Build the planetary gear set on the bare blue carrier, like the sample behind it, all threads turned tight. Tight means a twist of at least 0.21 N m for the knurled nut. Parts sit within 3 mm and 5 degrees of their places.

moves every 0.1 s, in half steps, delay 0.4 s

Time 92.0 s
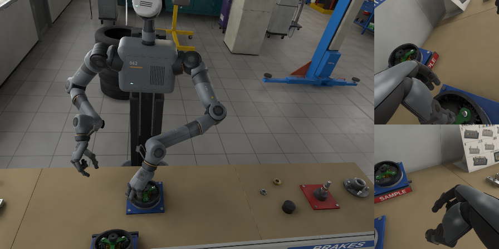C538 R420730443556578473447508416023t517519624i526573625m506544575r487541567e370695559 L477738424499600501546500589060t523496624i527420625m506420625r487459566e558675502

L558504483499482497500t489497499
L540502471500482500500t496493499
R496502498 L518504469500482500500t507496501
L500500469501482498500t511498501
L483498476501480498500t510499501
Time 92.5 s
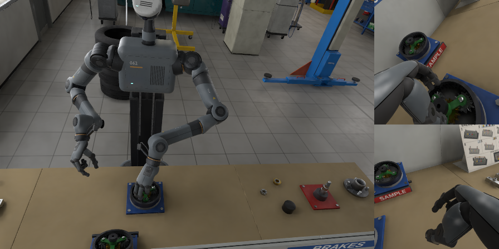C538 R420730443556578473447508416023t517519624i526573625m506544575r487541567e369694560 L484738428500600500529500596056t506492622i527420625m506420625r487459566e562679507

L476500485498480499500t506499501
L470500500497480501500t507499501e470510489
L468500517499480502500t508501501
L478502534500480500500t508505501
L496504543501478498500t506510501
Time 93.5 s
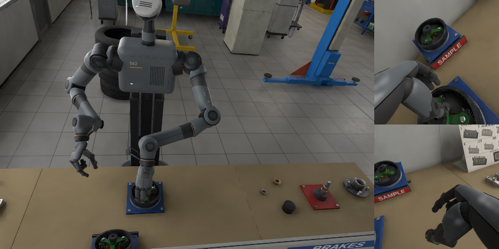C538 R419731443556578473446508416023t517519624i526573625m506544575r487541567e369694560 L482738425500600500493500600044t523481624i527420625m506420625r487459566e553683505

L523500469500480500500t494493500
R498500499 L501500467501480498500t497490500
L483500471500480500500t500488500
L470498484500480500500t504488500e459498479
R496502500 L461500502500480500500t508492500
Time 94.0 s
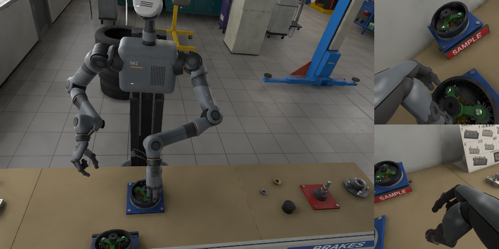C538 R420730443555579473447508416023t517519624i526573625m506544575r487541567e370695560 L492739426500600501474499597061t516498623i527420625m506420625r487459566e556685509

L463500519500480500500
L478500534500478500500t507506501
L498502542500478500500t504511502
L513504545500480500500t500517503
R505496503 L512504542501488498500t495519502
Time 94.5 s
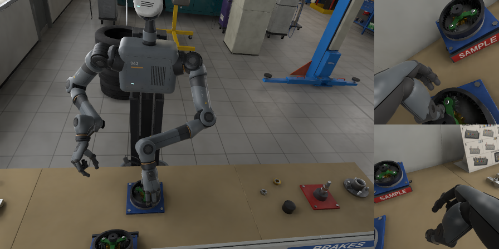C538 R420730443555579473447508416023t517519624i526573625m506544575r487541567e370694560 L488739421500600501457499590040t514476622i527420625m506420625r487459566e547685504

L502504535t494518501
L497502523t494509500
L493502514500500500500t495499500
L493502505t496494500
L493500501
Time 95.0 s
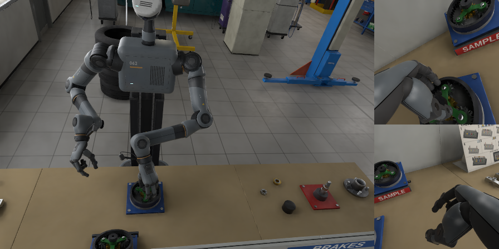C538 R419730443555579472446508416023t517519624i526573625m506544575r487541567e369694560 L486739430500600501444500583052t522488624i527420625m506420625r487459566e544689507

R499500502
Lt500498500
Lt500498500i500503500m500503500
L500502500t500493500i499508500m500509500
Lt500488500i499512500m500512500
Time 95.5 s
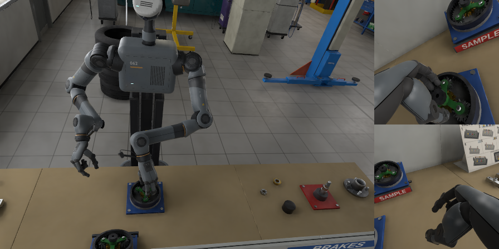C538 R420730443555579473447508416023t517519624i526573625m506544575r487541567e370694560 L485739433500600500444500583052t517488624i527420625m506420625r487459566e544691509

L500502500t500489500i499512500m500513500
Lt500489500i499511500m500506500
Lt500496500i499506500m500506500
Lt501495498i500503499m500504498
Lt502482495i499509497m500509496r500500498
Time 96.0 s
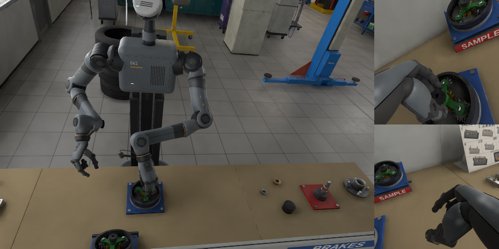C538 R420730443555579473447508416023t517519624i526573625m506544575r487541567e370694560 L485739433500600501444500583033t517479624i526429625m506430625r487459566e544691509

Lt503472490i499514495m500513494r500500497
Lt503471490i499515495m500514494
Lt504471490i499515495m500514494r500500497
L499498502500504500500r500500497
L499498502500522500500t504472490e527490500
L499498502500544500500t504473490r500500497
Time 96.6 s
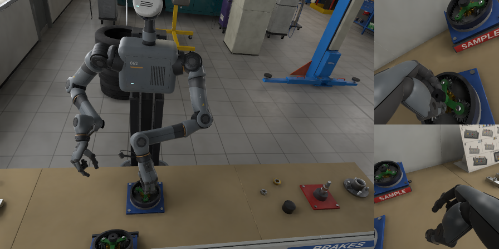C538 R420730443555579473447508416023t517519624i526573625m506544575r487541567e370694560 L485739433500600501444500583024t516474623i525434625m506435624r487459565e544691509

L500498500500554500500t503474491i499514495m500513494
L500498500499554502500
L500498500499554502500t502475492m500512495r500499498e549474505
L500498500500554500500
L500498500500554500500
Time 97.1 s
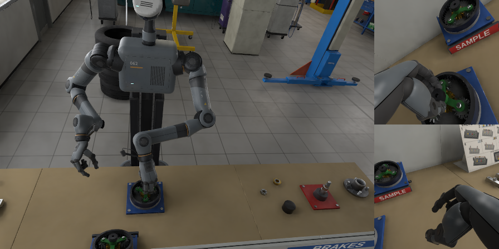C538 R420730443555579473447508416023t517519624i526573625m506544575r487541567e370694560 L485739433501600500459500591023t517473623i525433625m506435624r487459561e549689509

L502498501500554500500t502474491r500499498
L502498501499556502500e537462494
L500498500499556502500
L499498502500554500500
L499498502500554500500
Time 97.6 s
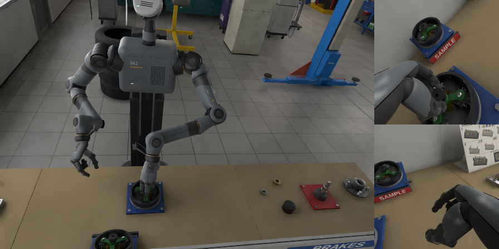C538 R420730443555579473447508416023t517519624i526573625m506544575r487541567e370694560 L485740433501600500509500600023t517474623i525434624m506435624r487458558e561682510

L499498502502554501500
L499500502500498500500
hold
L499498502
Lt502475491i499515495m500513494
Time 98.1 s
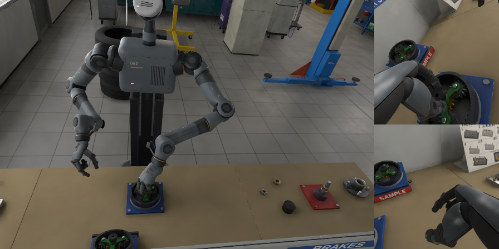C538 R420730443555579473447508416023t517519624i526573625m506544575r487541567e370694560 L486740433501600500557500582023t518473623i525433624m506435624r486458556e569672508

hold
hold
L499498502500508500500t502473490i499515495
L499498502500522500500
L499498502500530500500
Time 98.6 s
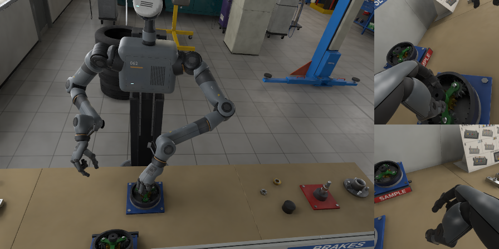C538 R420730443555579473447508416023t517519624i526573625m506544575r487541567e370694560 L486740433500600500556500583023t517473623i525433624m506435624r486458556e569672508

L496498503500534500500
L496498503500534500500t500473490i499517495m500514495
L498498504500534500500t500472490
L498498504500528500500m500513495
L496500503500518500500t499473490
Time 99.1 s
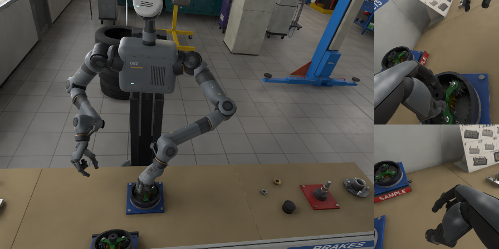C538 R420730443555579473447508416023t517519624i526573625m506544575r487541567e370694560 L486740433501600500567500575022t518473623i525433624m506435624r486458556e569668506

L497500505502514501500t498474491i499516495m500512495
L497500505502512501500e497482489
L495500504500512500500t497475491m500511495
L497500505500514500500i499515495
L497500505500514500500t497476492m500510496
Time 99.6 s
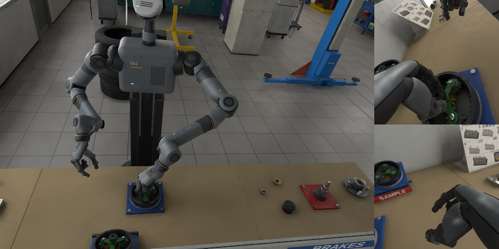C538 R420730443555579473447508416023t517519624i526573625m506544575r487541567e370694560 L486740433500600500583500556022t519473623i525433624m506436624r486458556e569661502

L495500504501514498500
L495500504501512498500t496476492
L497500505500512500500
L497500505502514501500
L497500505502514501500
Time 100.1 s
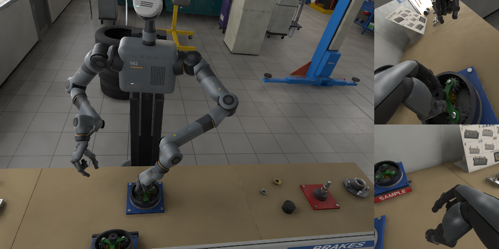C538 R420730443555579473447508416023t517519624i526573625m506544575r487541567e370694560 L486740433500600499588500547022t519473623i525433624m506436624r486458556e568658500

L497500505500514500500
L497500505501514498500
L497500505501514498500t495475491
L499500502500498500500
hold
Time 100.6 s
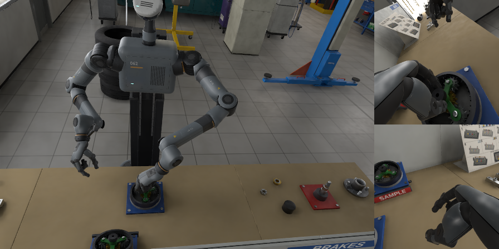C538 R420730443555579473447508416023t517519624i526573625m506544575r487541567e370694560 L486740432500600500592500538022t519474623i525433624m506436624r486458556e567656498

hold
L498498504500502500500t504477492
hold
Lt504481495i499512497m500507497
Lt501493499i500505499m500503499
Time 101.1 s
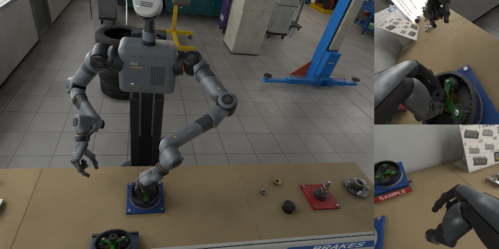C538 R420730443555579473447508416023t517519624i526573625m506544575r487541567e370694560 L486740432500600499593500536021t512472622i525433624m506437624r486458556e567656498

Lt499500500i500499500m500499500
Lt499501500i500499500m500499500
Lt500501500i500498500m500498500
L501500503t500501500i500498500m500498500
Lt501504500i500495500m500494500r500500501
Lt503507500i501494500m500490500r500501505
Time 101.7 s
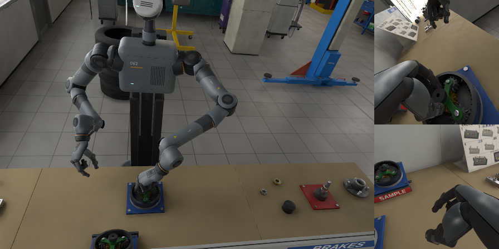C538 R420730443555579473447508416023t517519624i526573625m506544575r487541567e370694560 L486739432500600499594501535024t512474623i525432625m506436624r486458556e567656498

Lt504505500i500496500m500490500r500503506
Lt504502500m500495500r500502507
L500500500500498500500m500499500r500501506
L501500503501486498500m500501500
L499500506503470499500t501500501
L497500505502452501500
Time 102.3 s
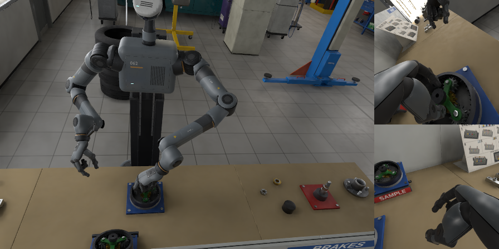C538 R420730443555579473447508416023t517519624i526573625m506544575r487541567e370694560 L486739433500600499594500535039t514481623i526426625m506426624r487459560e567656498

L497500505500438500500
L499500502500438500500
L498498499497462501500
hold
L500500500500498500500
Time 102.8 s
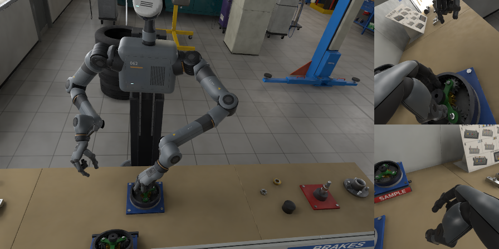C538 R420730443555579473447508416023t517519624i526573625m506544575r487541567e370694560 L486740433500600501584499554039t517481624i526426625m506425624r487460566e569659500

hold
Lt500496500i500503500m500503500
Lt500490500i499509500m500509500
Lt500488500i499512500m500512500
Lt500495499i500502500m500502500
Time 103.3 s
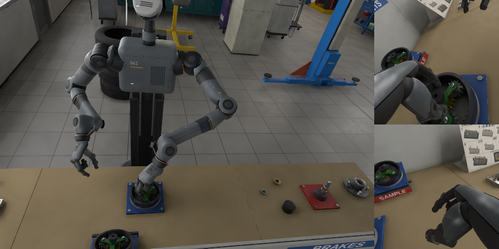C538 R420730443555579473447508416023t517519624i526573625m506544575r487541567e370694560 L485739434500600500565500576039t517481624i526426625m506425624r487460566e570667505

Lt501487496i500504498m500505497r500499498
Lt503475491i499509497m500510495r500500497
L500500500500504500500t502480493i499508497m500509496
L501498498500514500500t502480493i499510497m500512496r500500497
L499500497500526500500r500500497
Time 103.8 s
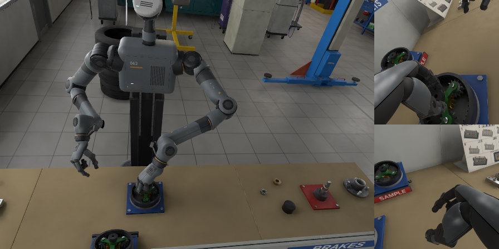C538 R420730443555579473447508416023t517519624i526573625m506544575r487541567e370694560 L485739434500600500565500576026t517474624i525432625m506431625r487460566e570667505

L498500499500532500500
L500498500500534500500t500477492i499511497m500512496r500500497
L500500500500534500500t499474490i499513496m500513495
L497500501500534500500t498471489i499515496m500514495r500499497
L497500501500532500500
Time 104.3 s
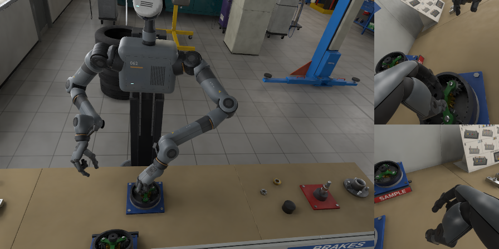C538 R420730443555579473447508416023t517519624i526573625m506544575r487541567e370694560 L486740434500600500574499567022t519471623i525433624m506432624r487460561e570664504

L496500503500532500500
L497500505500524500500t498471488r500499499
L495500504502518501500
L495500506502514501500
L495500506501514498500t496471488r500499499
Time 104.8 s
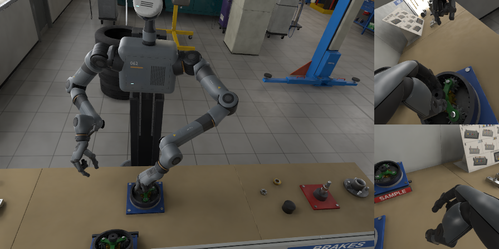C538 R420730443555579473447508416023t517519624i526573625m506544575r487541567e370694560 L486740433500600500591500542022t520471623i525432624m506434624r487459558e568655498

L495500506501514498500e492496494
L499498502500496500500e502500501
hold
Lt495471489m500511496
hold
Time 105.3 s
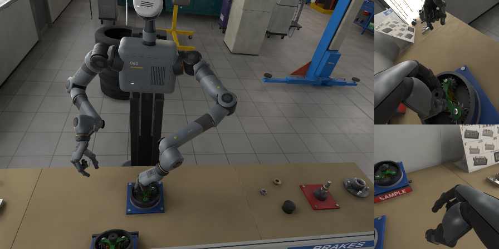C538 R420730443555579473447508416023t517519624i526573625m506544575r487541567e370694560 L486740433500600500595500530022t521471623i525432624m506434624r486458556e566654496

hold
Lt497482494i499510497m500507497
Lt500497499i500502499m500501499
Lt501500500i500499500m500499500
Lt500501500i500499500m500498500
L499500502t499501500i500498500m500498500
Lt499501500i500497500m500498500
Lt499507500i501494500m500494500r500501503
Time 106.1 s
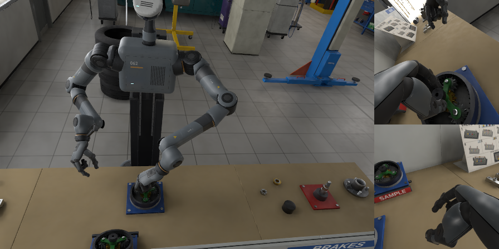C538 R420730443555579473447508416023t517519624i526573625m506544575r487541567e370694560 L486739433500600500594500534024t519472623i525431624m506433624r486457556e566654497

Lt498508500i500496500m500494500r500501505
Lt498506500i500498500m500496500r500500506
Lt498502500r500501505
Lr500501505
Lt499499500
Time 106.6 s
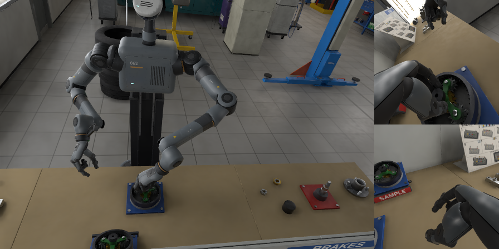C538 R420730443555579473447508416023t517519624i526573625m506544575r487541567e370694560 L486739433500600500595500533031t520476624i526427624m506429624r486457557e566654497

Lr500501503
hold
hold
Lt500505500i500495500m500495500
L500502500t500510500i501490500m500490500
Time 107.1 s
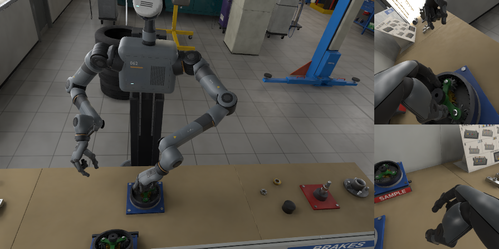C538 R420730443555579473447508416023t517519624i526573625m506544575r487541567e370694560 L486739433500600500595500533040t517482624i526425624m506425624r487459565e566654497

L500498500t500510500
L500494500
L500486500
L502478501
L503464504
L506458505499498502500
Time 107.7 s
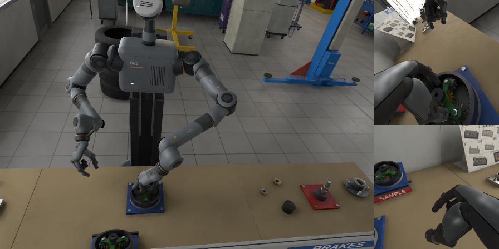C538 R420730443555579473447508416023t517519624i526573625m506544575r487541567e370694560 L486740433500600500595500533055t517489624i527417625m506417624r487460567e566654497

L508466506497488505500
L508478506496478507500
L509482509497470510500
L511482510496466512500
L512482511495464513500
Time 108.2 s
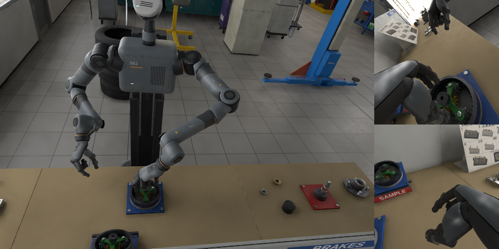C538 R420730443555579473447508416023t517519624i526573625m506544575r487541567e370694560 L487732433500600500594500533060t517491624i527416624m506415624r487460567e569651498

L512482511495464513500
L513484514495464513500
L513484514494464512500
L516486513494466512500
L516486513495464513500
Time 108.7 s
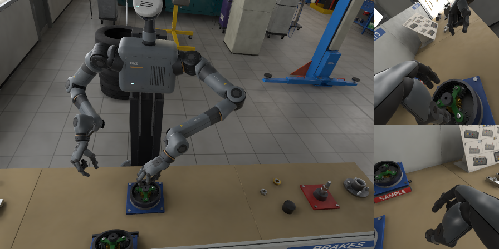C538 R420730443555579473447508416023t517519624i526573625m506544575r487541567e370694560 L489726435491599494581510558060t517491624i527416624m506415624r487460567e578653507

L516488513496464512500
L516488513494464511500
L518488514494464512500
L517490515494464512500
L517492515494464511500e489542548
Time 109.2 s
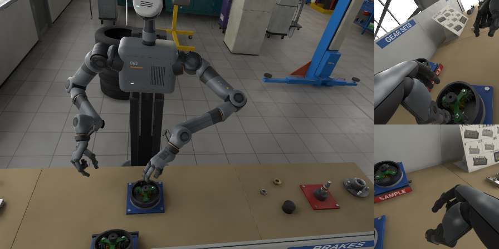C538 R420730443555579473447508416023t517519624i526573625m506544575r487541567e370694560 L493722439483597485556522580060t517491624i527416624m506415624r487460567e583667522

L514490516494466511500
L515492515495466513500
L515492515495464513500
L517492515494464511500
L516494517494464511500
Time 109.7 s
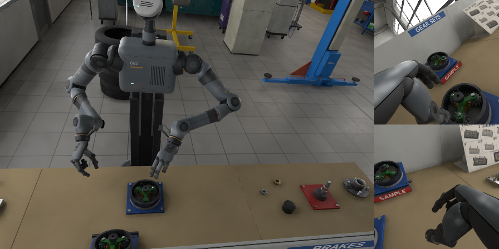C538 R420730443555579473447508416023t517519624i526573625m506544575r487541567e370694560 L497719443479594474523531592060t517491624i527416624m506415624r487460567e581680537

L516494517494466511500e474532534
L517494515494466511500e474528529
L517496515495464513500e469530529
L517496515495464513500
L517496515496466512500
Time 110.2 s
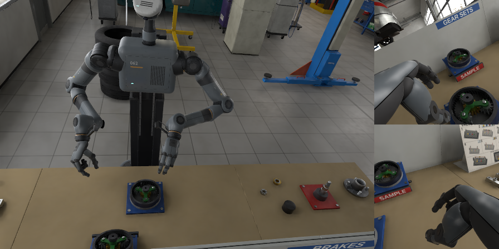C538 R420730443555579473447508416023t517519624i526573625m506544575r487541567e370694560 L501716447479590462487536592060t517491624i527416624m506415624r487460567e575691549

L516496517494464511500
L517498515494464511500
L515500515496464512500e464520513
L515500515496466512500e466518509
L516500513494468511500
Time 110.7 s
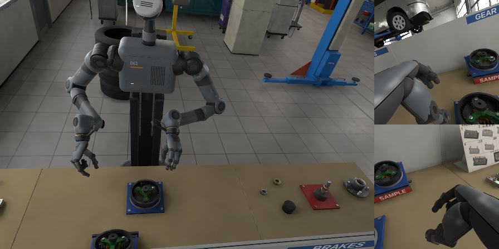C538 R420730443555579473447508416023t517519624i526573625m506544575r487541567e370695560 L506714451483586451454537581060t517491624i527416624m506415624r487460567e566698557

L516504508496478507500
L511506506498488504500
L506504501
L503502499
hold
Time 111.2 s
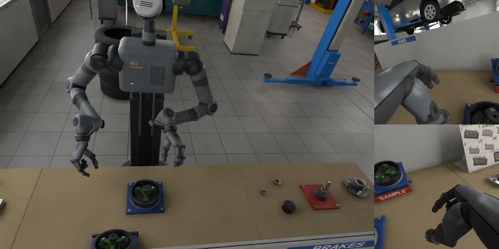C538 R420730443555579473447508416023t517519624i526573625m506544575r487541567e370695560 L510714454491582443427534560060t517491624i527416624m506415624r487460567e556704561

hold
hold
hold
hold
hold
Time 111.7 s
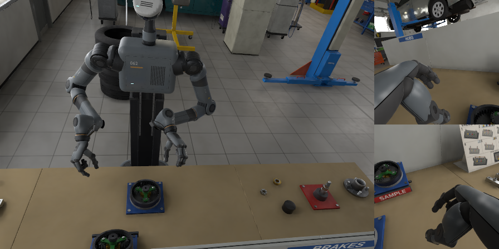C538 R420730443555579473447508416023t517519624i526573625m506544575r487541567e370694560 L512715455493581442424533555060t517491624i527416624m506415624r487460567e555705562

hold
hold
hold
hold
hold
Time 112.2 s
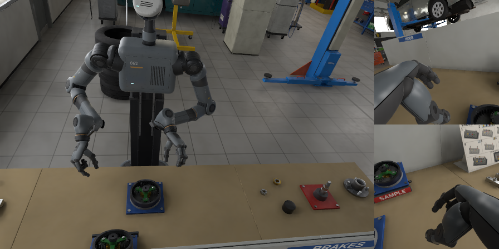C538 R420730443555579473447508416023t517519624i526573625m506544575r487541567e370694560 L512715455493581442424533555060t517491624i527416624m506415624r487460567e555705562

done
